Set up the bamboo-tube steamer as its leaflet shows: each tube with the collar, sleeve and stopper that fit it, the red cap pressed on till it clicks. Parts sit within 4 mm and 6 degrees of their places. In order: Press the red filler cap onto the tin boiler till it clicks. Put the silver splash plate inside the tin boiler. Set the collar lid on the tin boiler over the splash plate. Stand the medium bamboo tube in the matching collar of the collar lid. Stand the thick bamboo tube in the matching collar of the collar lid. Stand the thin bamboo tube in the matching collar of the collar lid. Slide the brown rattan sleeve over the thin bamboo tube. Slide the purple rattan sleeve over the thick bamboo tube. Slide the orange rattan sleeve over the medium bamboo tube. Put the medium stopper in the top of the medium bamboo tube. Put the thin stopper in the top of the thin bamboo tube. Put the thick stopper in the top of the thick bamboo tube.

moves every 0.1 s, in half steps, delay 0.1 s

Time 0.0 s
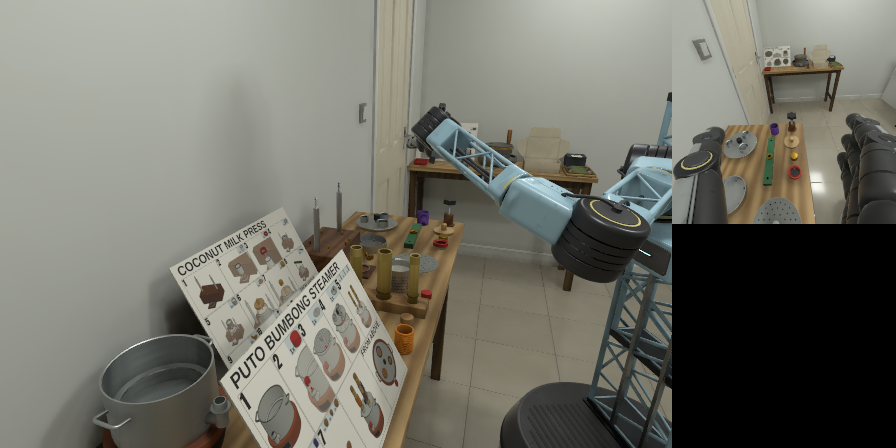C519 R581555574529534590593511466152t500408676i530590678m500590678r470590678e612566415

hold
R500498500
R500490500e500490500
R500480500e500480500
R500470502e500468500
R500462502e500460500
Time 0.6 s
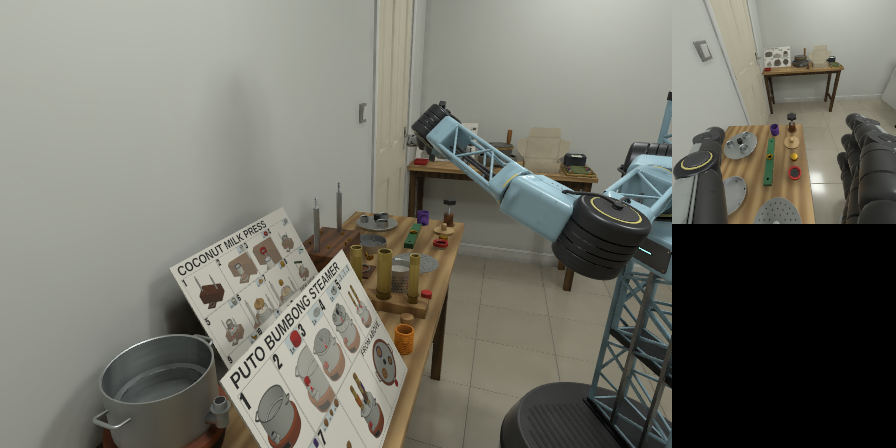C519 R581553574529534590593511466152t500408676i530590678m500590678r470590678e612564414

R500452500e500452500
R500446500e500448500
R500442500e500444500
R500448502e500450500
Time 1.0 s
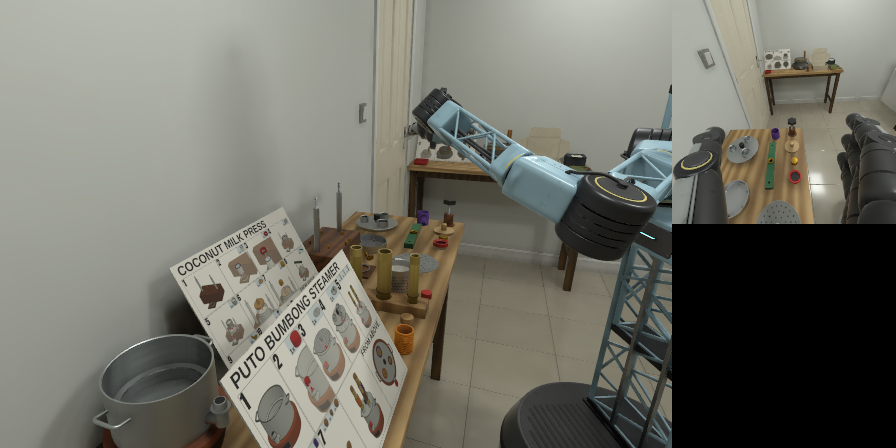C519 R581543574529534590593511466152t500408676i530590678m500590678r470590678e612555415

R500450500e500454500
R500454500e500456500
R500454500e500456500
R500458502e500458500
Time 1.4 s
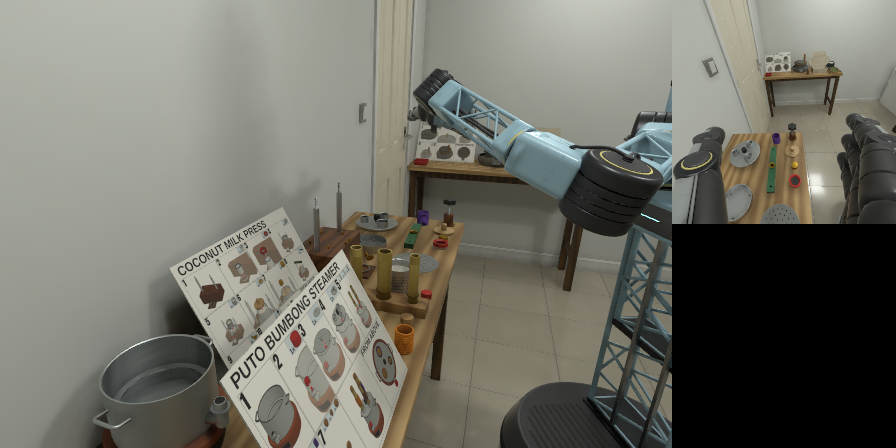C519 R581532574529534589593511466152t500408676i530590678m500590678r470590678e612544415

R500456500e500456500
R502458500e500458500
R502464500e502464498
R500464502e500466500
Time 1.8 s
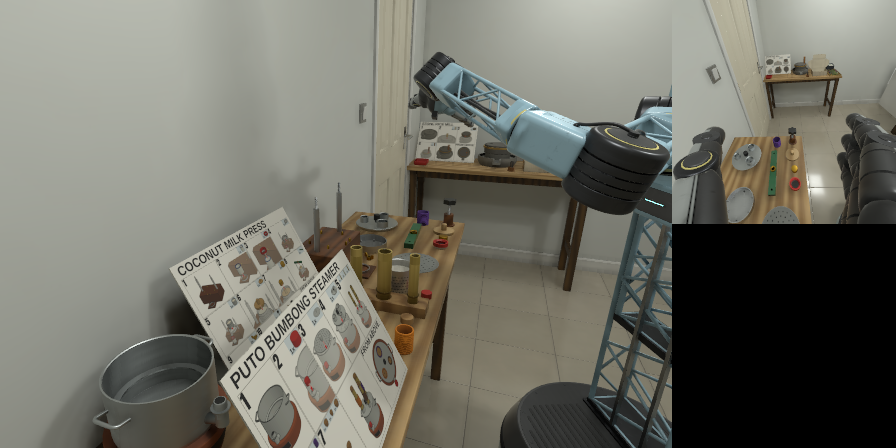C519 R581522574529534589593511466152t500408676i530590678m500590678r470590678e612533415

R498460500e500460500
R500460500e500460500
R500462500e500462500
R500464502e500464500
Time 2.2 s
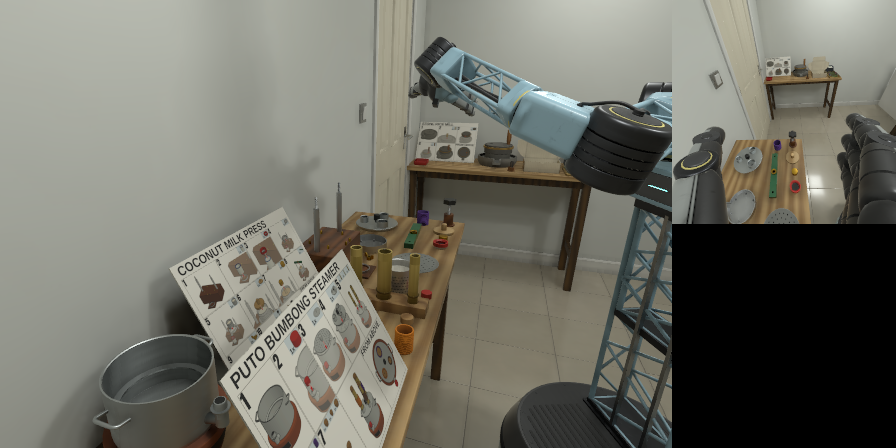C519 R581515574529534589593511466152t500408676i530590678m500590678r470590678e612527415

R500460502e500460500
R502460500e502458500
R500454500e500454500
R500452500e500454500
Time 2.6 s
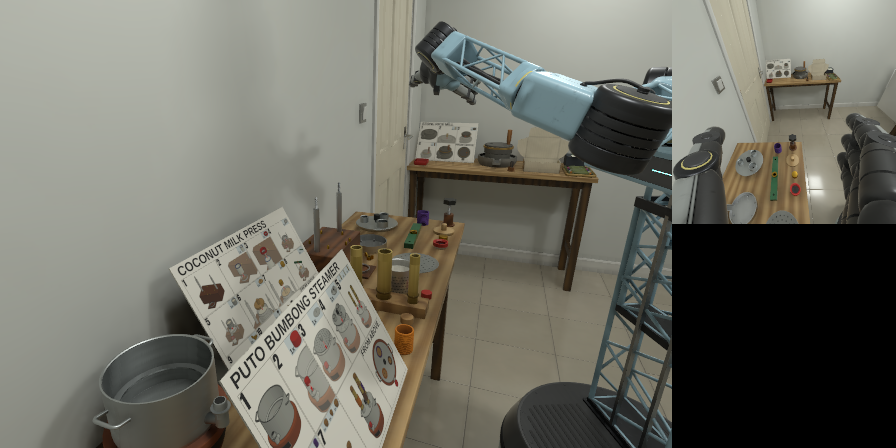C519 R581507574529534589593511466152t500408676i530590678m500590678r470590678e612519415

R500454500e500454500
R500460500e500460500
R500468500e502466500
R500478502e502476498
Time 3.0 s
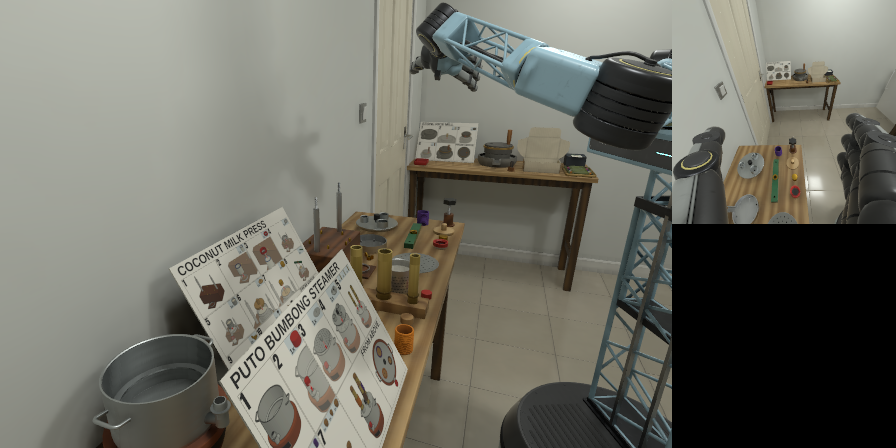C519 R581497574529534589593511466152t500408676i530590678m500590678r470590678e612508415

Re502488498
R500498500
hold
hold
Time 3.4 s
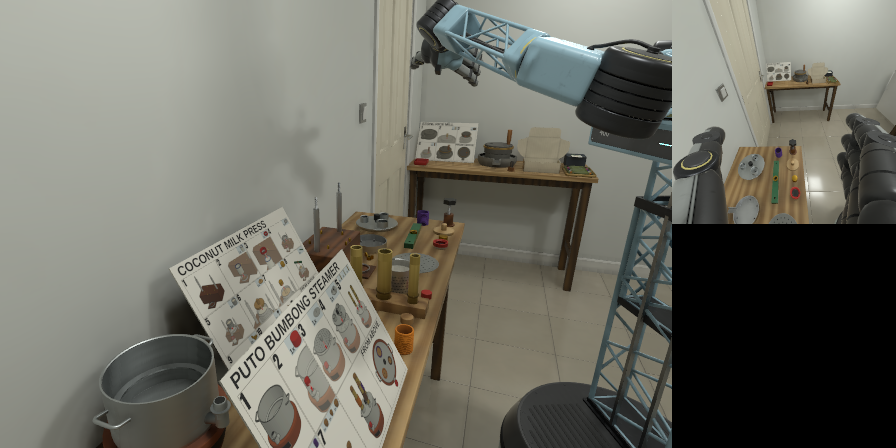C519 R581495574529534590593511466152t500408676i530590678m500590678r470590678e612506414

hold
B500500501
B502500505
B504500513
B506500523
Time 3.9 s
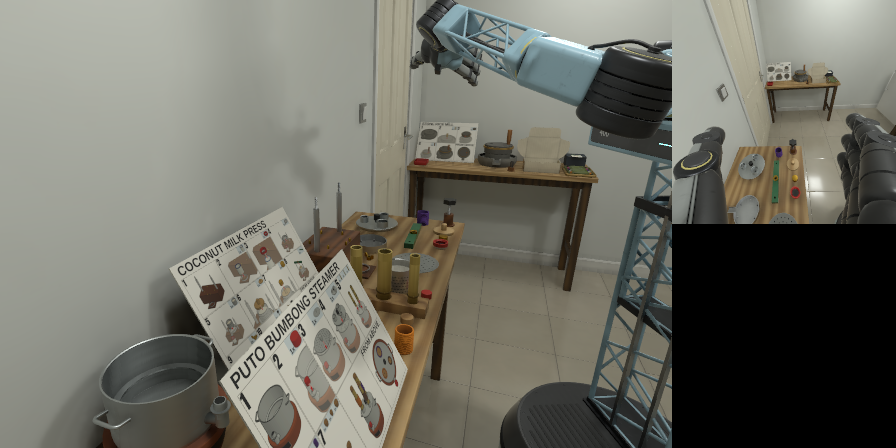C519 R580495573528534590594511466152t500408676i530590678m500590678r470590678e613506413

B508500531
R500498498 B511500539
B513501547
R498500498 B515501554
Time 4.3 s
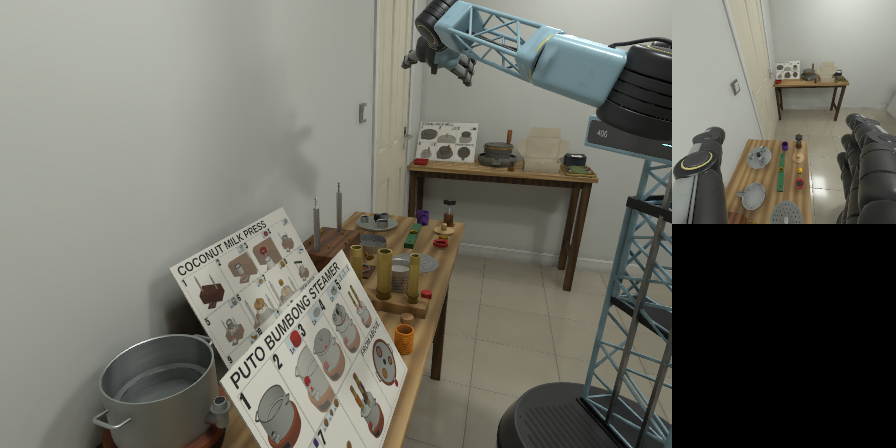C519 R572495562521534592596511474152t500408676i530590678m500590678r470590678e617506406

B517501560
B519501565
R500500500 B520501571
R500500498 B521501575
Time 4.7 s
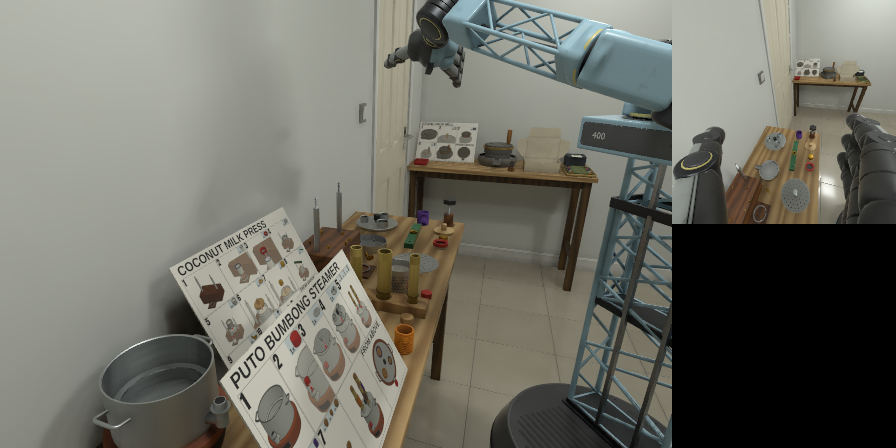C519 R555495531503534594599511493152t500408676i530590678m500590678r470590678e633506385

B522502578
B523502580
B523502580
B523502580
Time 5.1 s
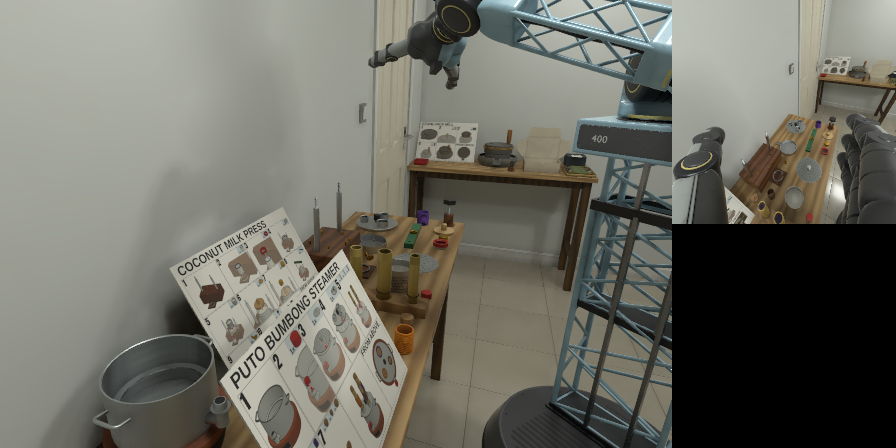C519 R544495492481534592598511516152t500408676i530590678m500590678r470590678e653507368

B523502580
B522502578
B521502575
B520502571
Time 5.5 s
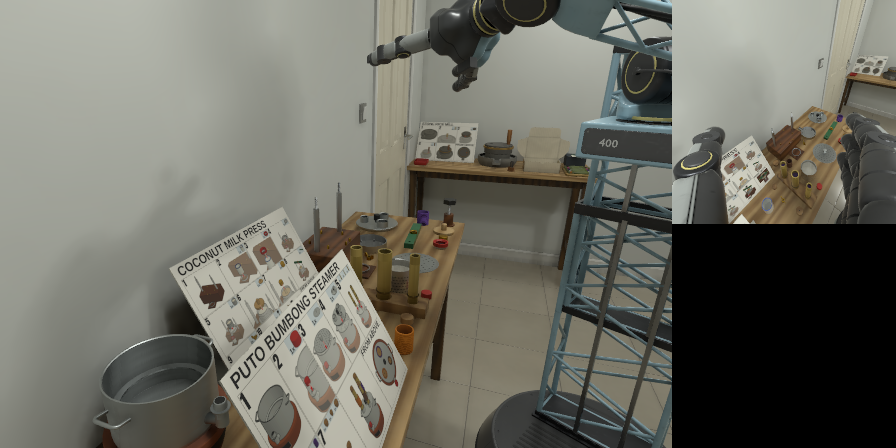C519 R542495457463534586593511535152t500408676i530590678m500590678r470590678e671507358

B519501566
B518501561
B516501556
B514501550
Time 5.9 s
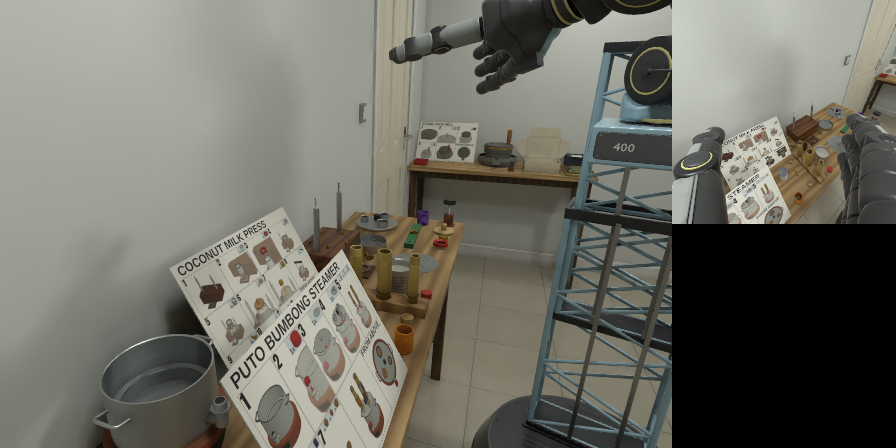C519 R547495423447534578584511553152t500408676i530590678m500590678r470590678e692507351

R500498503 B511501542
B509501534
B507501525
B505501516
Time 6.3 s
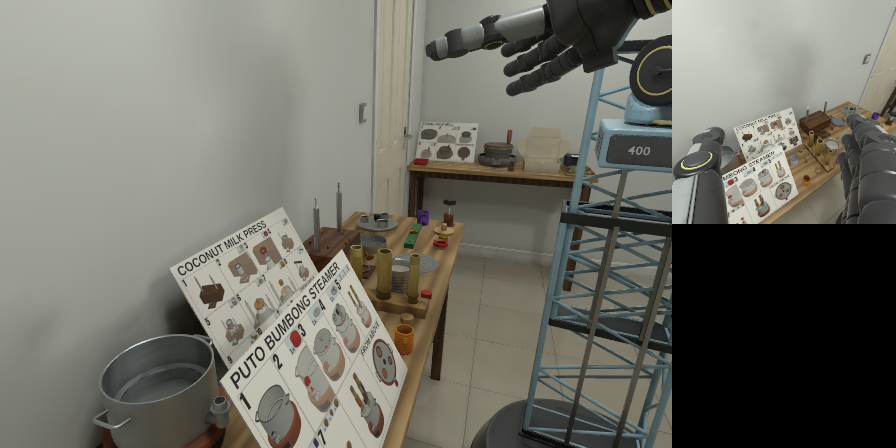C519 R553495402437534570577511563152t500408676i530590678m500590678r470590678e707506349

R497500502 B502500508
R498500504 B501500500
B502500491
B503500482
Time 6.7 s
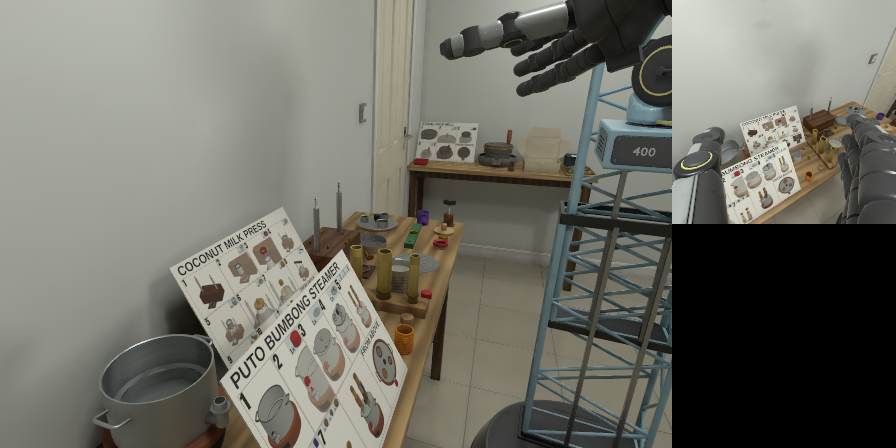C519 R555495398436534569575511565152t500408676i530590678m500590678r470590678e709506348

B504500473
R497500502 B506500466
B508500458
B509500451
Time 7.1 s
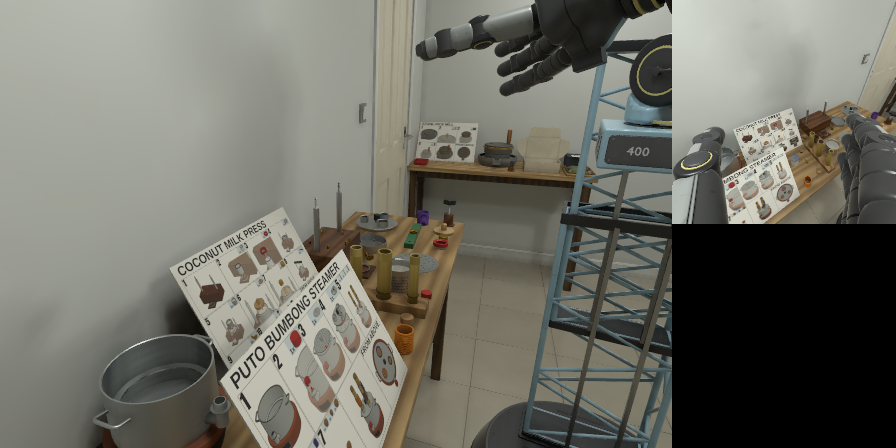C519 R548495405440534573579511560152t500408676i530590678m500590678r470590678e700506345

R499502501 B510500444
R499500504 B511500438
B512500432
B513500428
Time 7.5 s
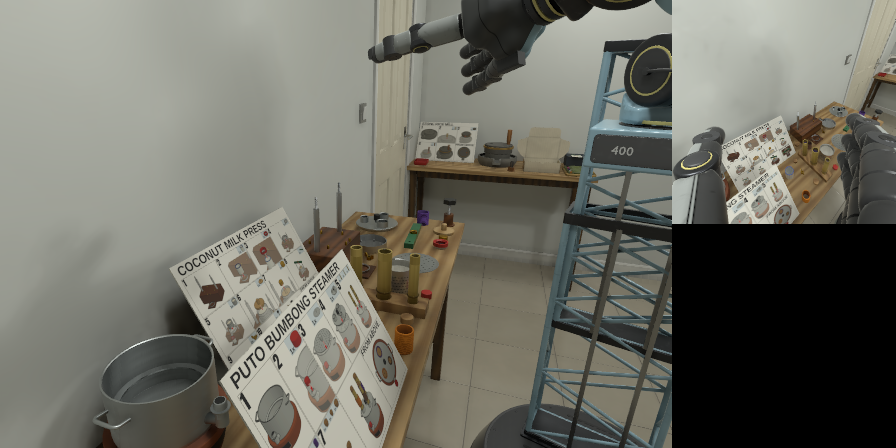C519 R536495423452534581588511547152t500408676i530590678m500590678r470590678e676506340

B514499424
R499500502 B515499420
B515499418
B515499417
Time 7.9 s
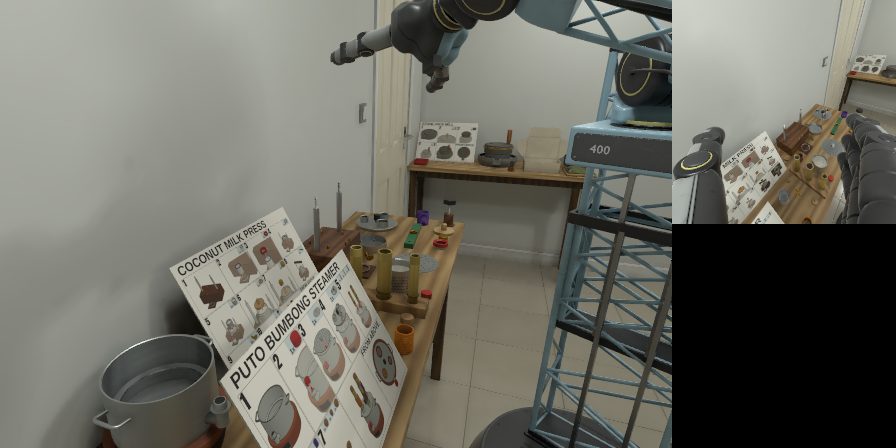C519 R524495450471534589596511527152t500408676i530590678m500590678r470590678e643506340

B515499416
B516499416
B516499417
B515499419
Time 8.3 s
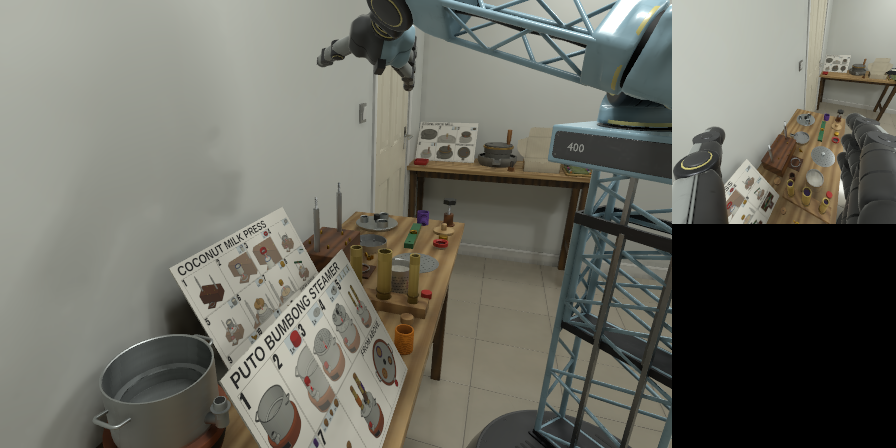C519 R517495487495534594599511501152t500408676i530590678m500590678r470590678e599506350

B514499422
B513499427
B513499431
B512499437
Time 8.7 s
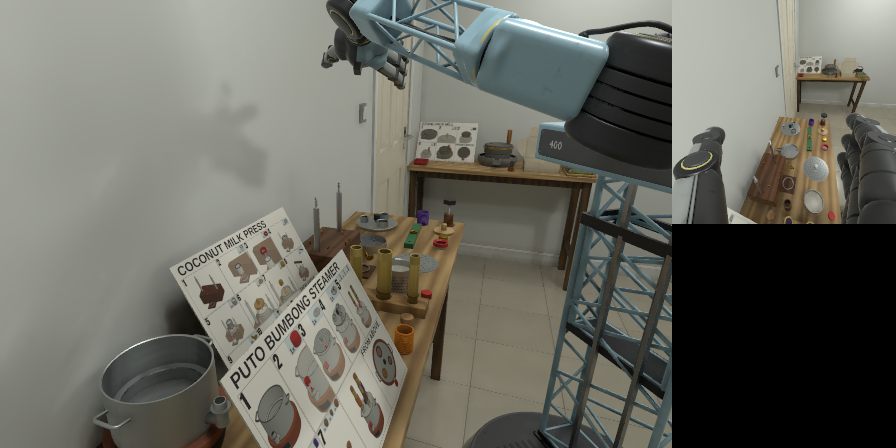C519 R518495514513534593598511482152t500408676i530590678m500590678r470590678e576506362

B511500443
B509500450
R502500498 B508500456
R500500498 B507500464
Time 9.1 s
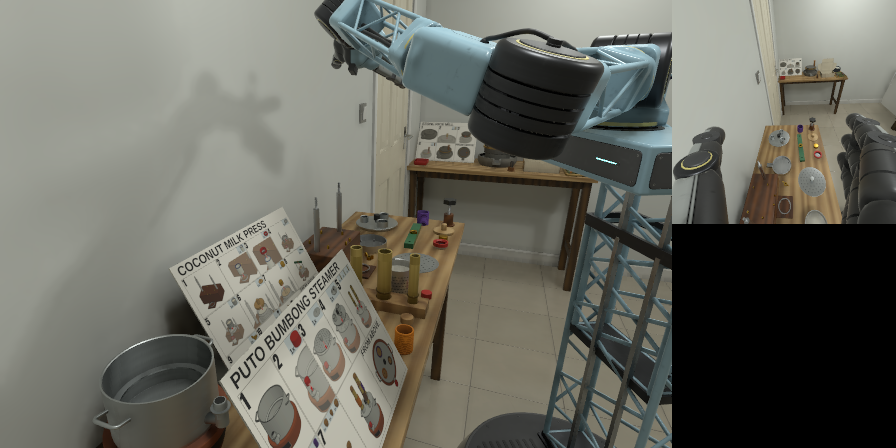C519 R524495536528534590593511466152t500408676i530590678m500590678r470590678e556506377

B505500473
B503500481
B502500490
R500500498
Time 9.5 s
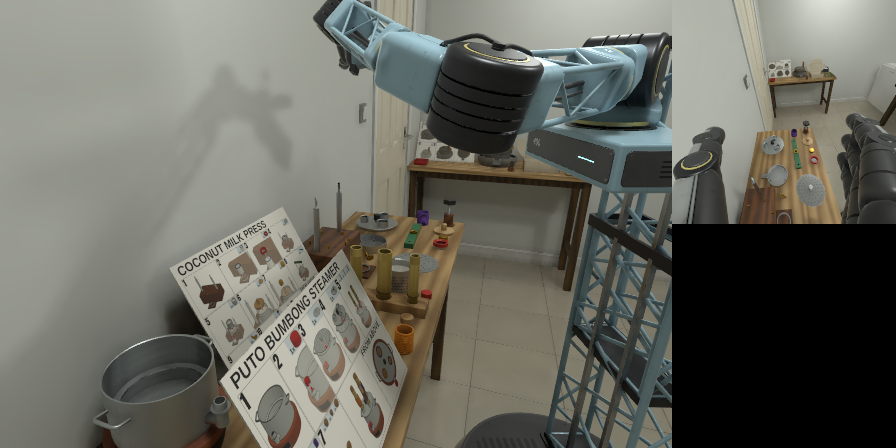C519 R528495548536534587590511458152t500408676i530590678m500590678r470590678e546506386

hold
hold
hold
hold
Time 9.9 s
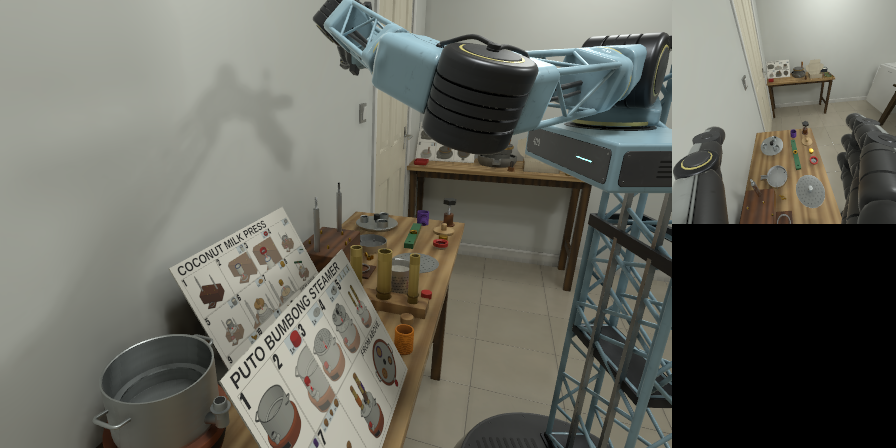C519 R528495548537534587590511458152t500408676i530590678m500590678r470590678e545506387

B500500500 E493505
E471521
E442541
E420557
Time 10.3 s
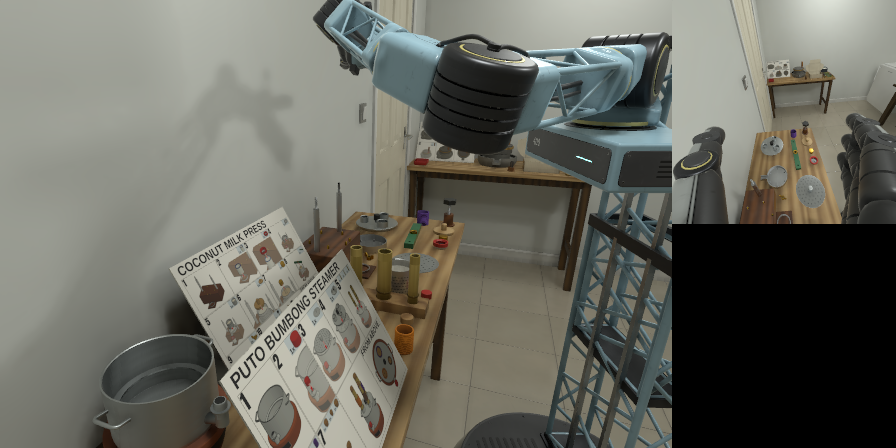C519 R528495548537534587590511458152t500408676i530590678m500590678r470590678e546506386

E419558
E440543
hold
hold
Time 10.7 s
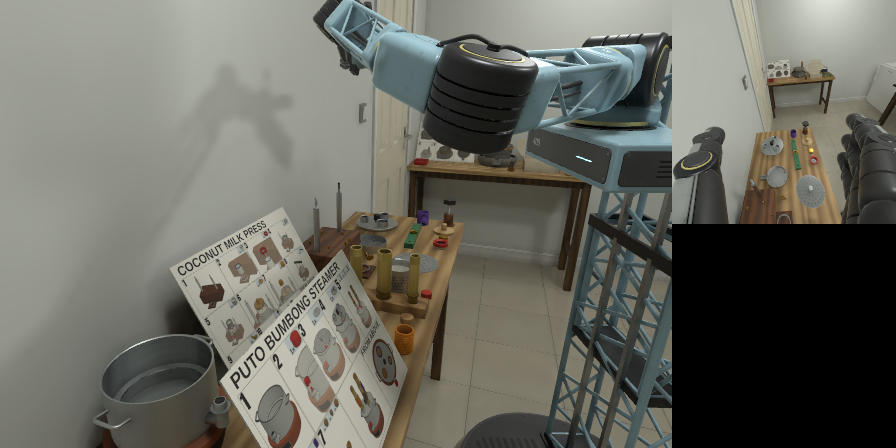C519 R528495548537534587590511458152t500408676i530590678m500590678r470590678e546506386

hold
hold
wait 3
Ri500504498r500504498
Ri500515493r500515493
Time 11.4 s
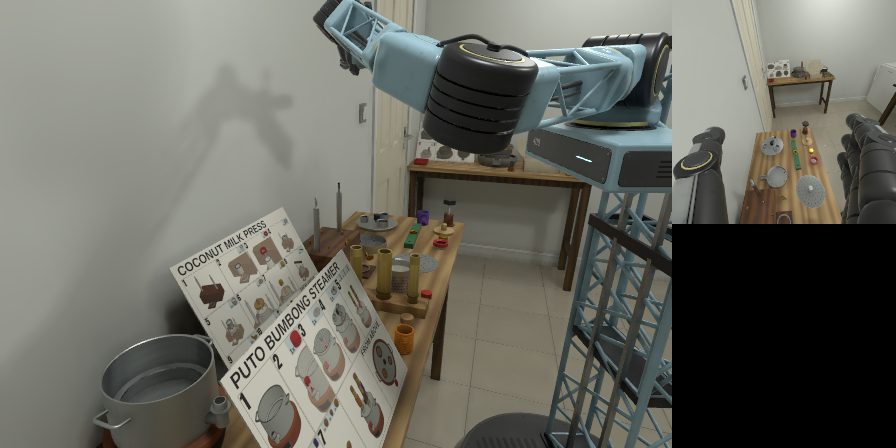C519 R528495548537534587590511458152t500408676i530590678m500590678r470590678e546506386

Ri500524487r500524487
Ri500527483r500527483
Ri500521485r500521485
hold
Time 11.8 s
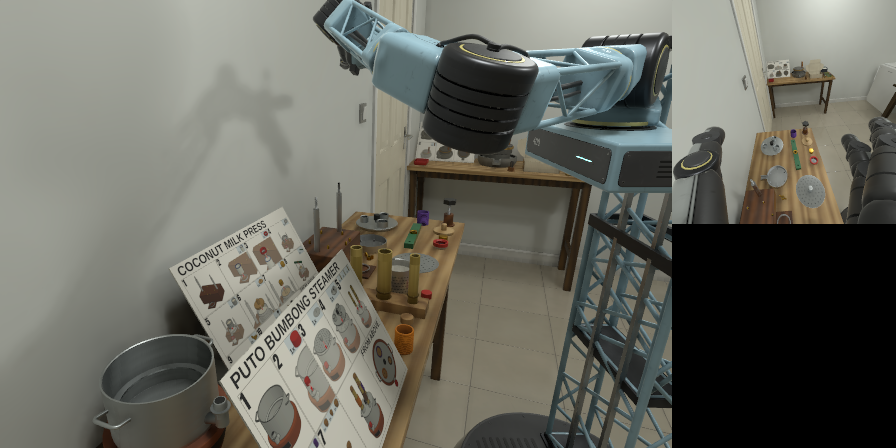C519 R528495548537534587590511458152t500407676i530617664m500590678r470617664e546506386

hold
hold
R500476500497498499500t500501500m500499500
R500448500493496500500t500504500m500496500
